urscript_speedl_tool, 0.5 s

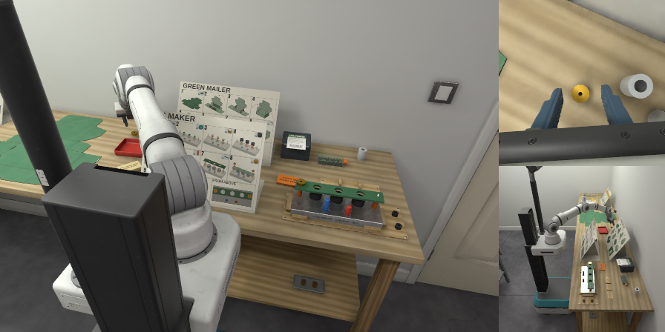R -506 669 1284, -12 91 40, 95 -1 31, 49. Base. Camera 734, 2 57 82, 100 -3 0

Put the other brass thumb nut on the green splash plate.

speedl(in_tool([-0.021, -0.006, 0.044, 0.00, 0.00, 0.00]), a=5)
rq_move(141)
set_base([0.000, 0.000, 0.000])
